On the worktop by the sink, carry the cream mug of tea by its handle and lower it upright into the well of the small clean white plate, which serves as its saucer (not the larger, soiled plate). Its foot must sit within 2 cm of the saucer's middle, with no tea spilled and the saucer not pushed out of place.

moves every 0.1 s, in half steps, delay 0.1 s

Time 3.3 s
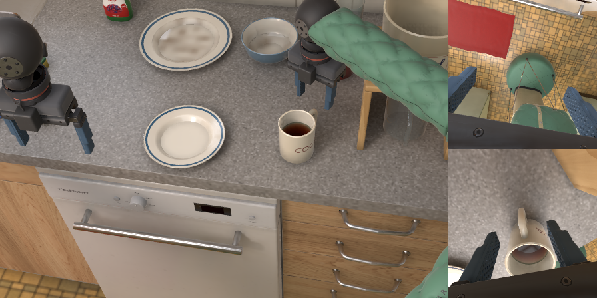C550 R525737479500600500579500438060e592678371 L409690417500600500598500479110e288657389

R501530498
R501542498
R501554498e498528518
R501558498500502500500e496524517
R501554498
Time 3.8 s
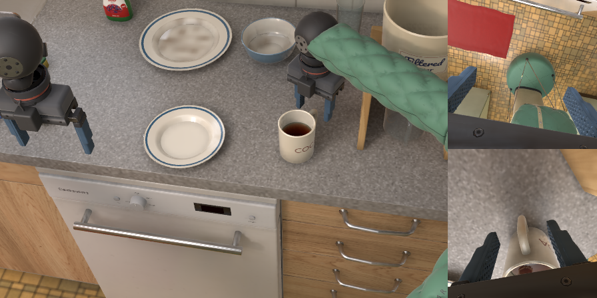C550 R525749479500600500578500438060e593683372 L409690417500600500598500479110e288657389

R499548497
R499534497
R501520498
R501506498
hold
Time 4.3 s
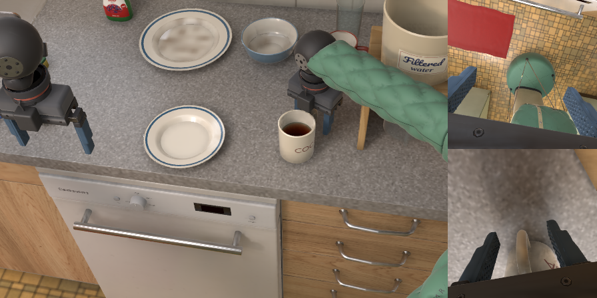C550 R525758479500600500578500438060e593687373 L409690417500600500598500479110e288658389

hold
R501498498500500500460
R501498498500500500460
R499498497500500500460
R499496497500500500460
R501496498500500500467
